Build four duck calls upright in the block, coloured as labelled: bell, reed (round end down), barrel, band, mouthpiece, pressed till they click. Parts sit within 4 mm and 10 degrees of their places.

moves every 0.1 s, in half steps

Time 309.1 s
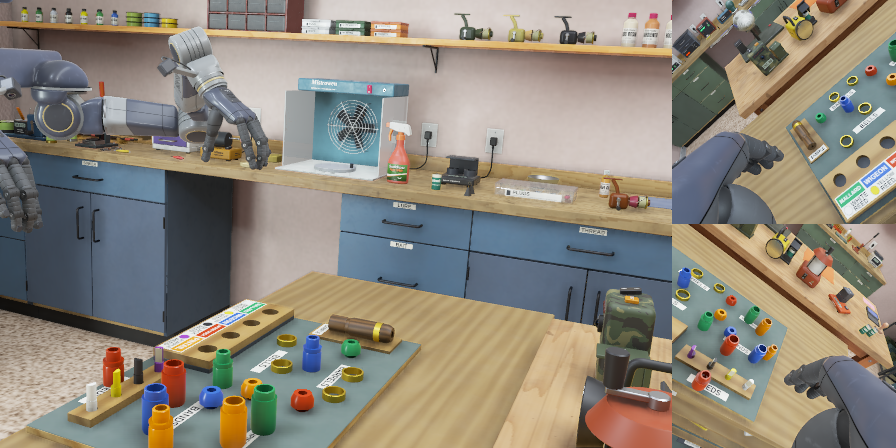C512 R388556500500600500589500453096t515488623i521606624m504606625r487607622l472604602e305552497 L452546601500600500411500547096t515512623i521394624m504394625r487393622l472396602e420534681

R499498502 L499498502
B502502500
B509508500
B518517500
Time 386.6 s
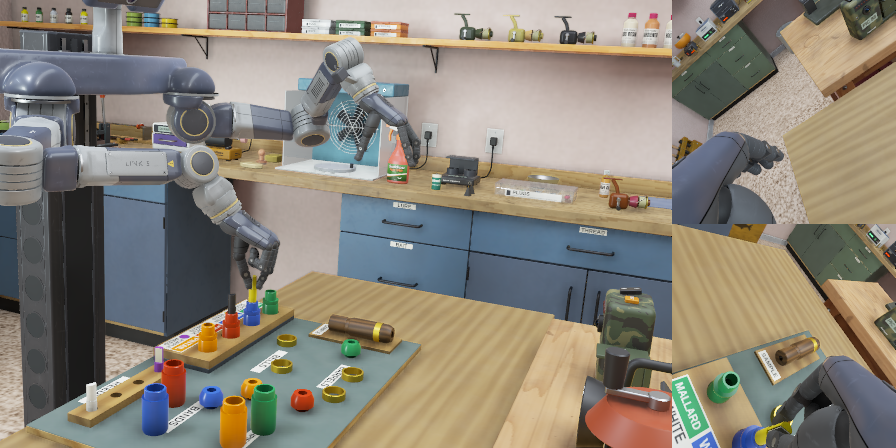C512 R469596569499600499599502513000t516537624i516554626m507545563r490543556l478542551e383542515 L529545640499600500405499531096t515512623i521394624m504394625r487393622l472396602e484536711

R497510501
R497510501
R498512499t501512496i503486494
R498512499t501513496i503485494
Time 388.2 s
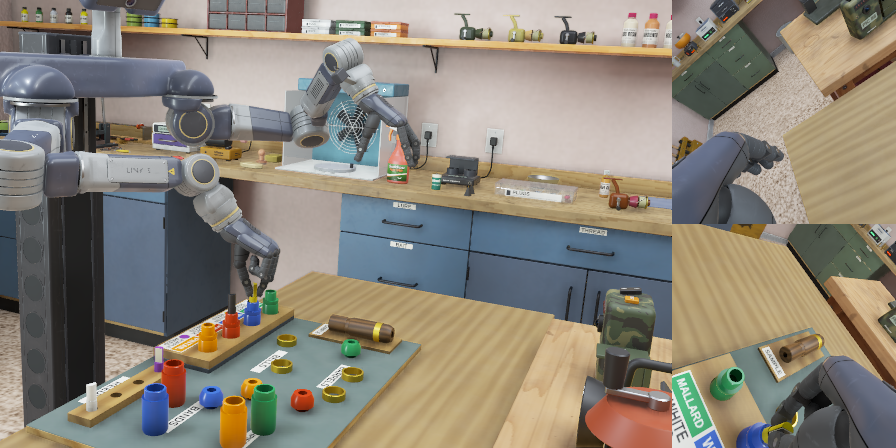C512 R470600569499600499599501513000t514538624i518554626m507545563r490543556l478542551e384544516 L529546640499600500405499531096t515512623i521394624m504394625r487393622l472396602e484536711

R493504500
hold
hold
hold
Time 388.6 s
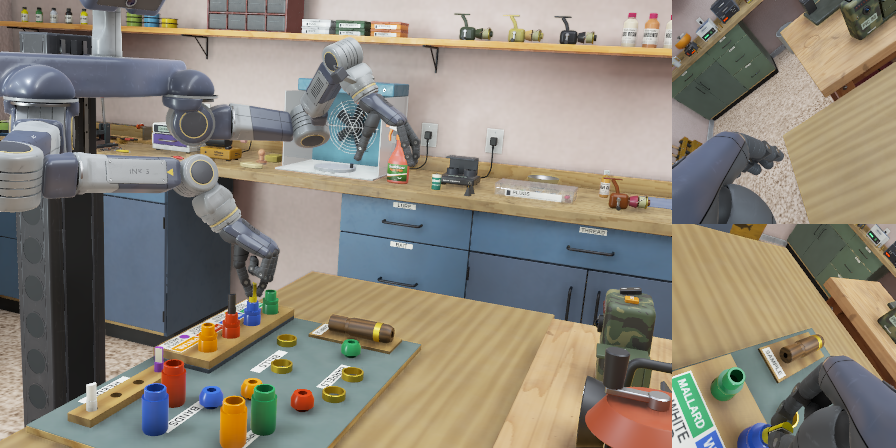C512 R470600569499600499599501513000t514538624i518554626m507545563r490543556l478542551e383544515 L528545640499600500405499531096t515512623i521394624m504394625r487393622l472396602e484536711

R498498499t501508498i500492497
R496492499t500501500i500499500
Rt500499500i500501500
Rt500498500i500502500
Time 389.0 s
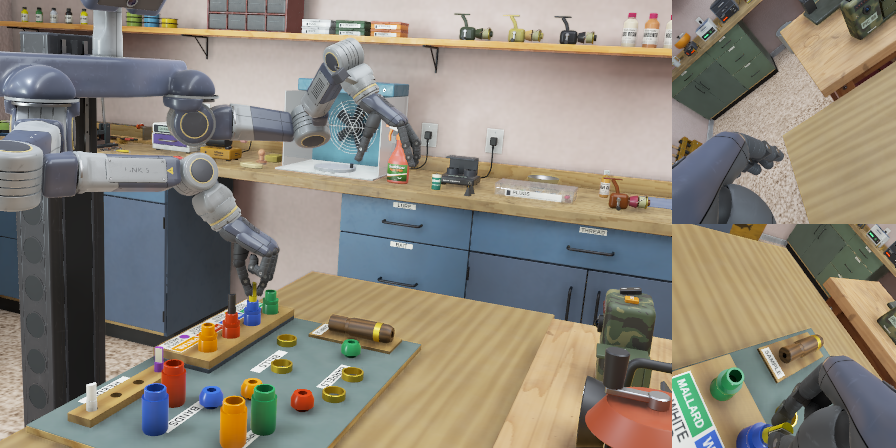C512 R469599569499600499599501513000t513537624i517555626m507545563r490543556l478542551e383544515 L529546640499600500405499531096t515512623i521394624m504394625r487393622l472396602e484536711

Rt500496499i500503499
Rt501494500i500507500m500500502r500499501l500499501
R500498500t501494500i499507500m500500503r500500503l500500503
Rt501497500i498505500m500498507r500499504l500499504
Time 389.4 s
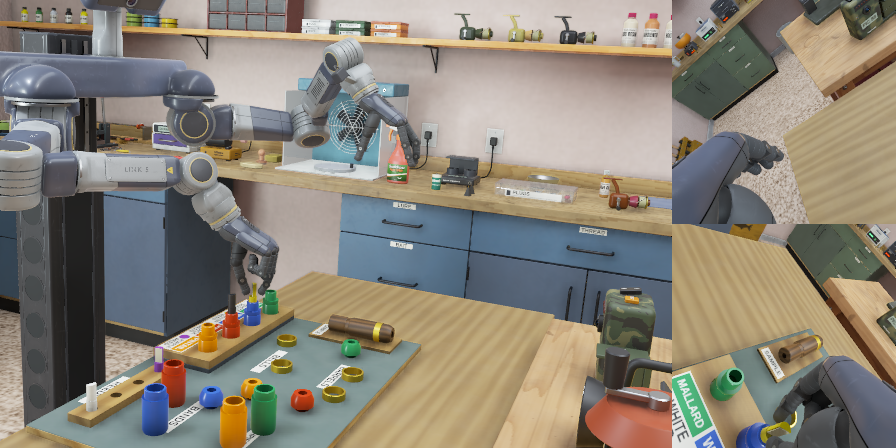C512 R469599569499600499599501513005t514532624i517560626m507545564r490542557l478542551e383544515 L529545640499600500405499531096t515512623i521394624m504394625r487393622l472396602e484536711

Rt501499500m500498508r500499503l501498506
Ri499501500m500498505r500497504
Rt500497501i499503500m500500502r500498504l500499502
R497494501t500497500m500501502r500498503l500500502
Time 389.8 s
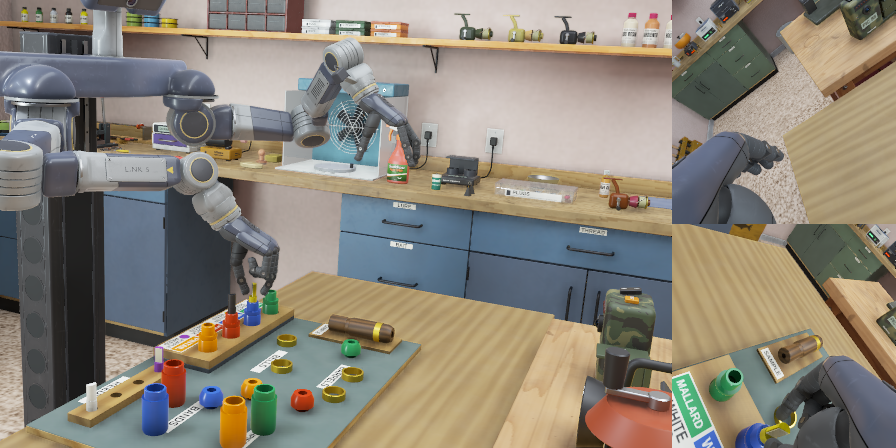C512 R469599569499600499599501513009t515529624i516564626m507542571r490540563l478540558e383544515 L529546640499600500405499531096t515512623i521394624m504394625r487393622l472396602e484536711

R497488501r500500502
R497480501r500500502
R497472501500502500500m499500501
R497468498500512500500r500501501l501499501e507474500
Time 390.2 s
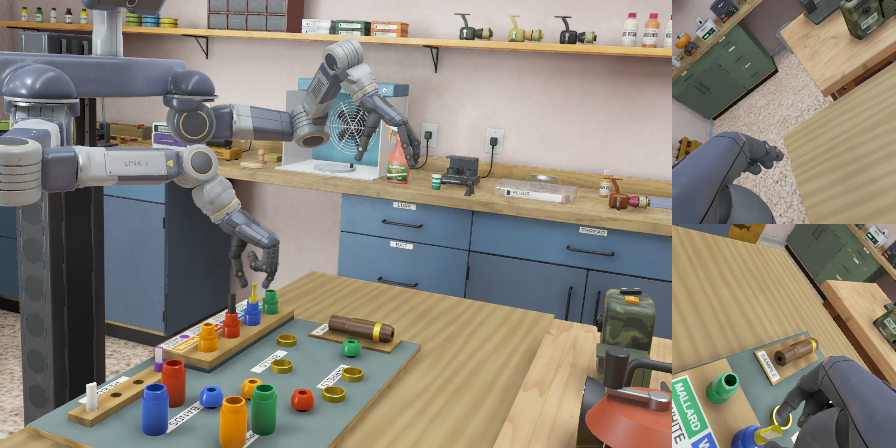C512 R469595569499600499599501512013t515527624i515566626m507543573r490539565l478540559e383542515 L529546640499600500405499531096t515512623i521394624m504394625r487393622l472396602e484536711

R493470495500522500500r500501501e509474501
R489476488500530500500
R486482478500536500500
R478488468500538500500
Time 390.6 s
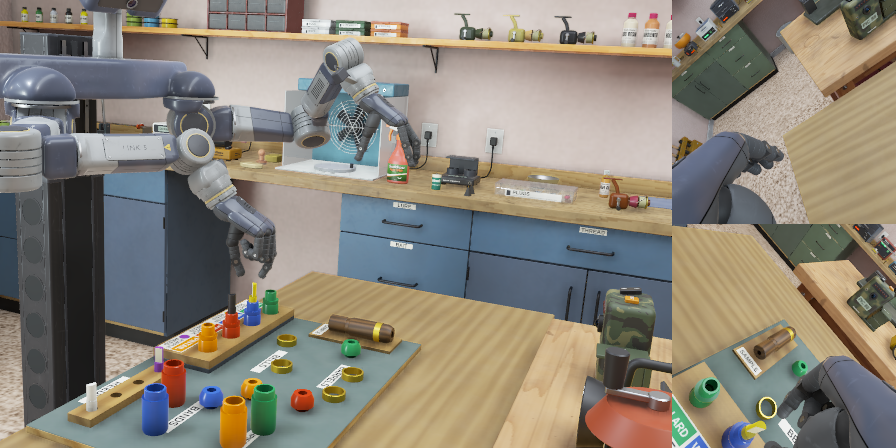C512 R468590567499600499600501494012t515527624i515566626m506543574r490540566l479539560e383537515 L529546640499600500405499531096t515512623i521394624m504394625r487393622l472396602e484537711

R474494460500536500500
R470500455500536500500
R470506455500536500500
R471508454498536499500e478498497 Le503500499
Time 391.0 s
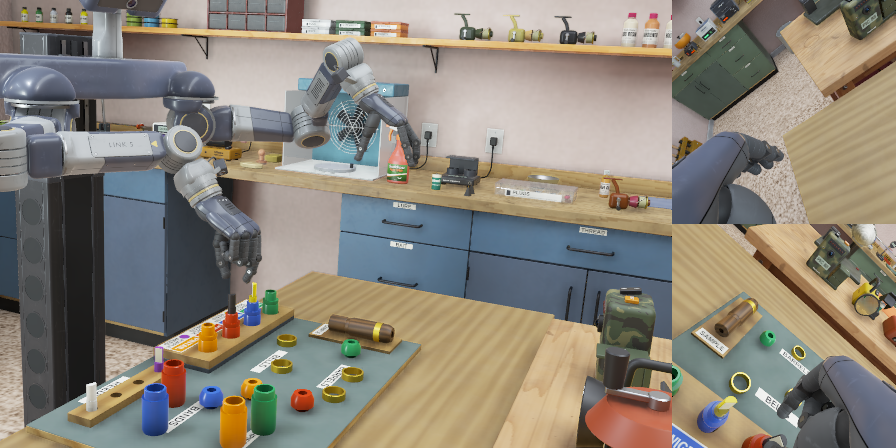C512 R463589558499600500594501467012t515527624i515566626m506543574r490540566l479539560e377538514 L529546640499600500405499531096t515512623i521394624m504394625r487393622l472396602e484537711

R471510454498536499500
R470512455499536502500
R470512455499538502500
R472512456500538500500
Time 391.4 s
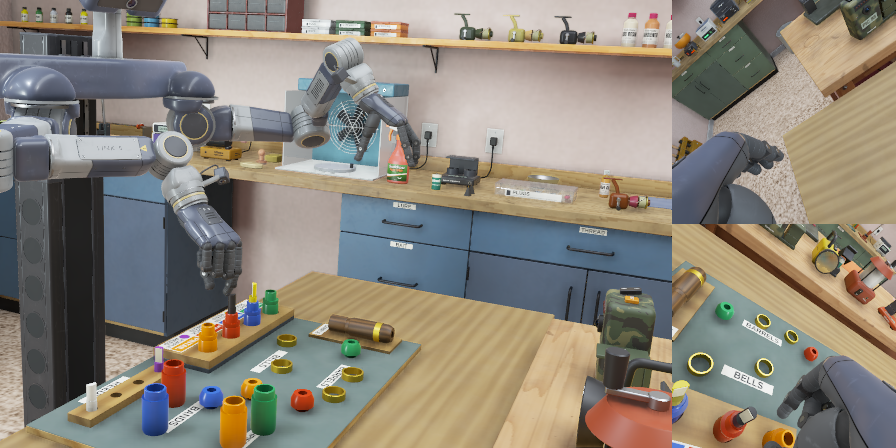C512 R456592546499600500579501439012t515527624i515566626m506543574r490540566l479539560e373539513 L529546640499600500405499531096t515512623i521394624m504394625r487393622l472396602e484536711

R472514456500536500500e486506500
R472514456500536500500e484504499
R470514455498536499500e487506501
R472514456499536502500e488510499
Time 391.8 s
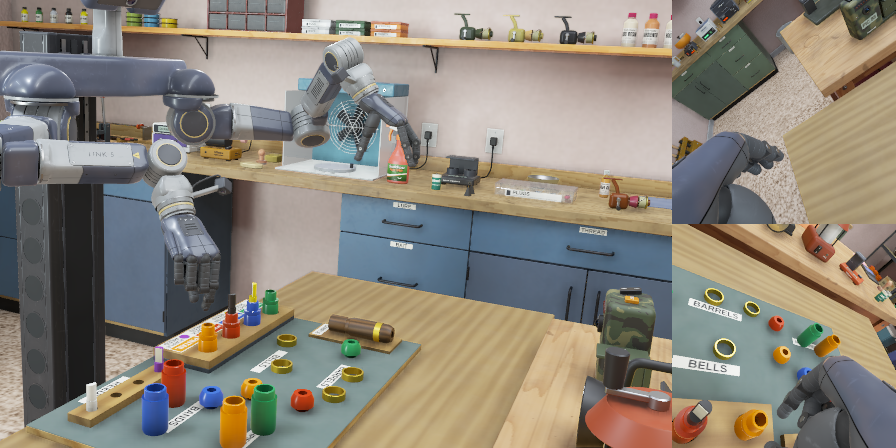C512 R450595536500600500559500419012t515527624i515566626m506543574r490540566l479539560e368540513 L529546640499600500405499531096t515512623i521394624m504394625r487393622l472396602e484536711

R472512456500536500500e492506502
R472514456500536500500
R472514456500536500500
R473514457498536499500
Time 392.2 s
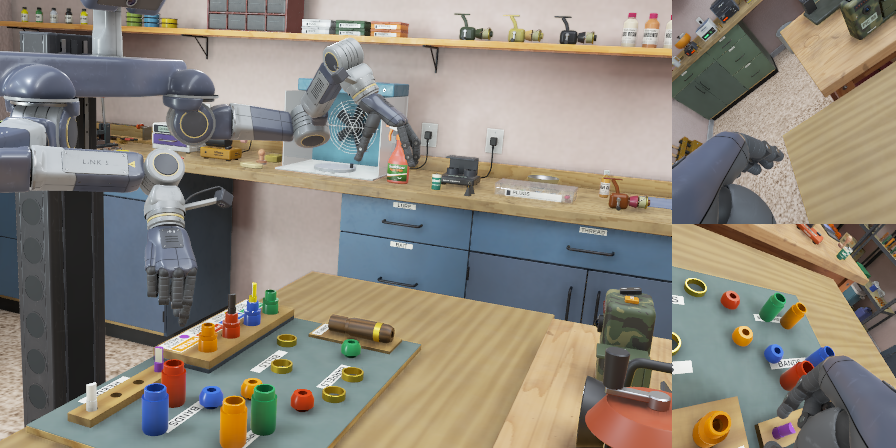C512 R444599526500600501535501406012t515527624i515566626m506543574r490540566l479539560e365542513 L529546640499600500405499531096t515512623i521394624m504394625r487393622l472396602e484536711

R474516460497538501500
R478516468499538502500
R484516477500536500500e512514501
R490512486500536500500e522508500
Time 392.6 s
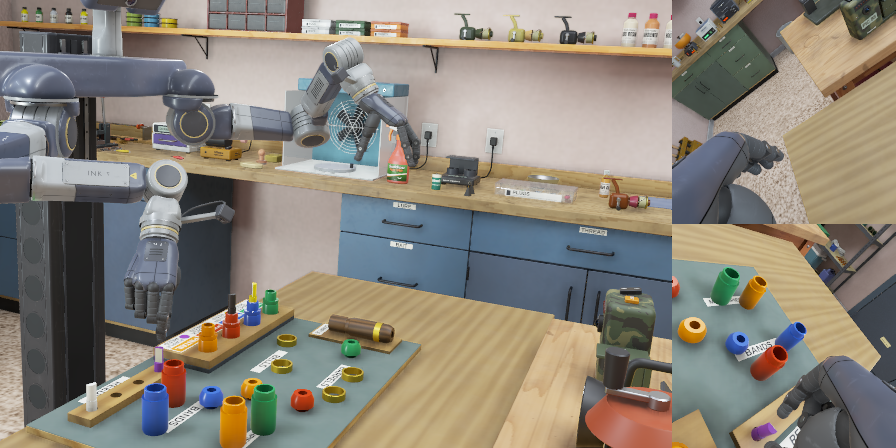C512 R439602519500600500507500400012t515527624i515566626m506543574r490540566l479539560e366546514 L529546640499600500405499531096t515512623i521394624m504394625r487393622l472396602e484536711

R495508494500534500500
R497504501500520500500
hold
hold
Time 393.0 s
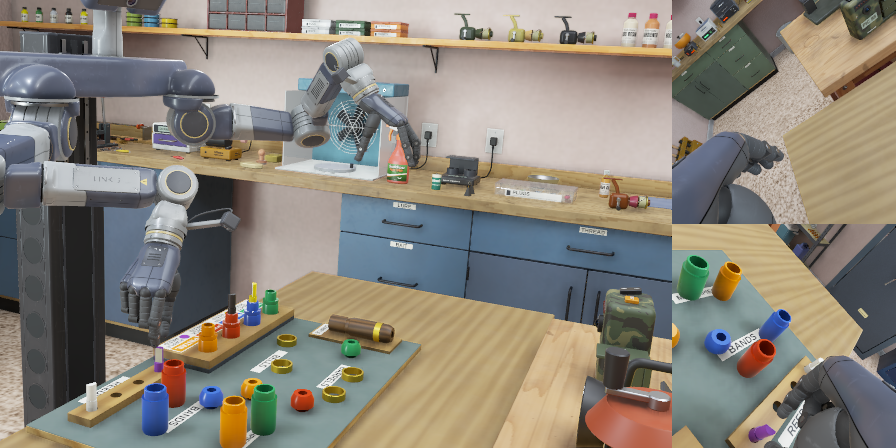C512 R439604518500600500491500400012t515527624i515566626m506543574r490540566l479539560e369548514 L529546640499600500405499531096t515512623i521394624m504394625r487393622l472396602e484536711

R499514502498504499500
R498530503498508499500t500503500i500495500
R498536503500508500500t500504500i500494500
R499532502500508500500
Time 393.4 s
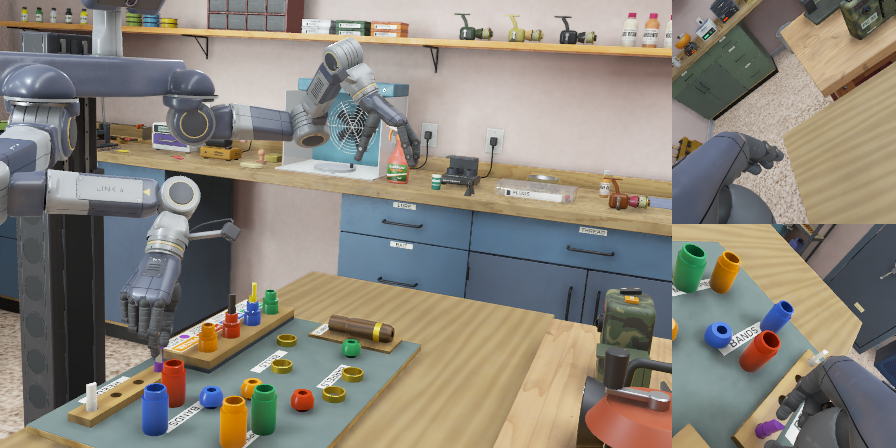C512 R439608518500600500487500401010t515528624i515564626m506543574r490540566l479539560e371551515 L529546640499600500405499531096t515512623i521394624m504394625r487393622l472396602e484536711

R499518502500506500500t500503501i501494500
Rt500503500i501494500
R497500501t500504500i501494500
Rt500505500i500494500
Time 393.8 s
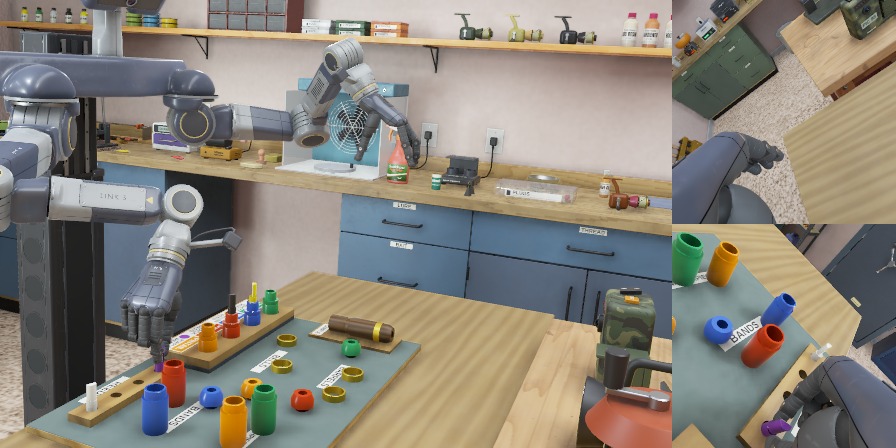C512 R439611518500600500484500401003t515532624i516557626m506543574r490540566l479539560e371553515 L529546640499600500405499531096t515512623i521394624m504394625r487393622l472396602e484536711

Rt500504500i500498500
R499500502t500505500i500500499
Rt500502500i500498499
Rt501507498i502491498r500500499l500500499
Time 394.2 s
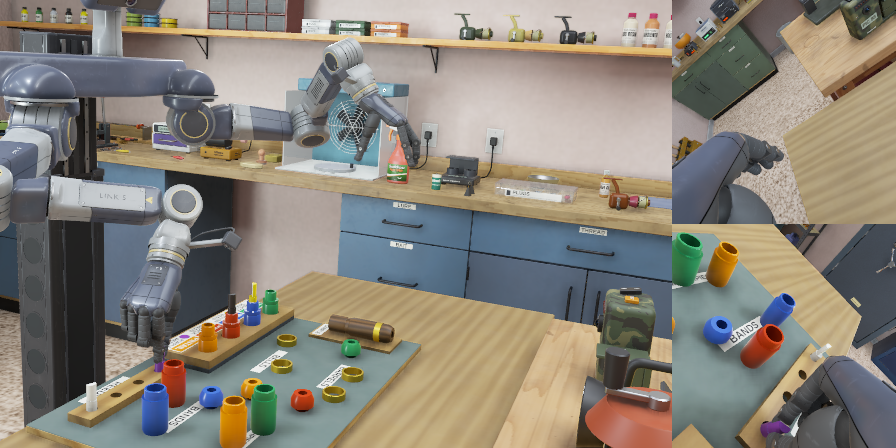C512 R439611518500600500484500401000t515536625i516554626m506543574r490540566l479539560e371553515 L529546640499600500405499531096t515512623i521394624m504394625r487393622l472396602e484536711

Rt501512495i502486495m501500497r500500497l500500497
Rt502516494i503483494l501500497
Rm500500497r500500497
Rm500500497r500500497l501501497
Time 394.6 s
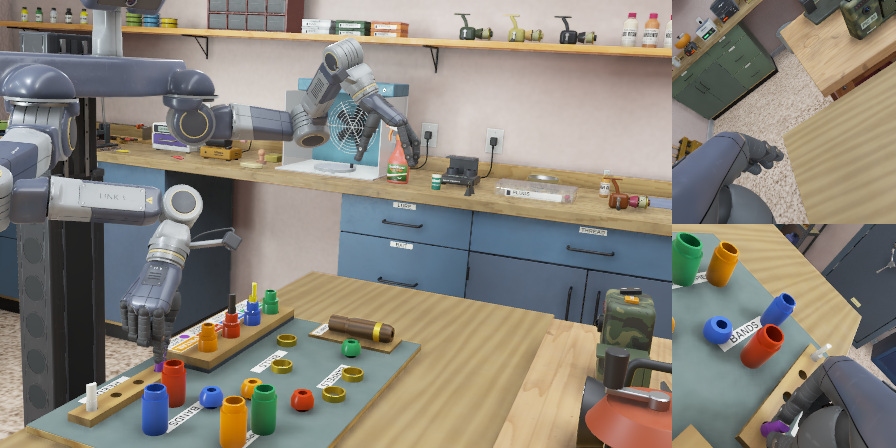C512 R439611518500600500484500401000t515537624i517553626m507543571r490540563l479539557e371553515 L529546640499600500405499531096t515512623i521394624m504394625r487393622l472396602e484536711

R499496502m500500497
R499484502m500500497r500500497
R501466503500498500500m500500497r500500497l500500498e503478495
R506440509503486499500e502464494
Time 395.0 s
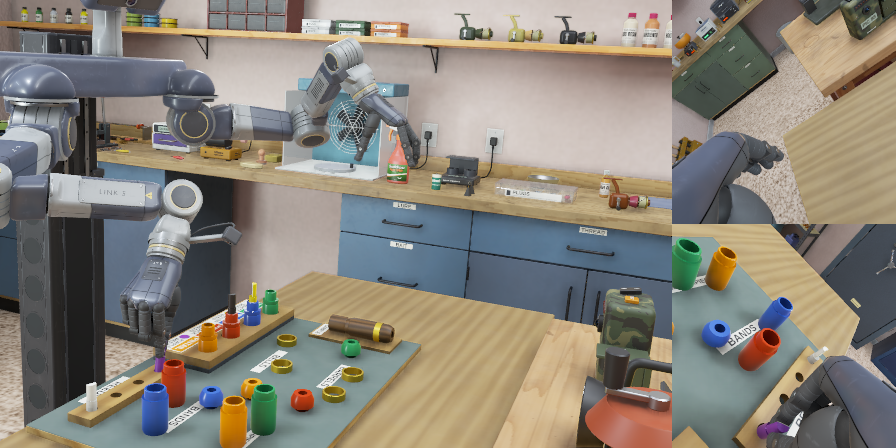C512 R439608518500600500484500401000t514536624i518552626m506543567r490540560l479540554e371551515 L529546639499600500405499531096t515512623i521394624m504394625r487393622l472396602e484536711

R515424520506472499500t503515495m500500497r500501497l500500498e497458493
R529430535506466499500e517456497
R544444549504466501500e536448498
R553464561506466499500t504515495i501485494m500501498r499501499l500501499e551454503
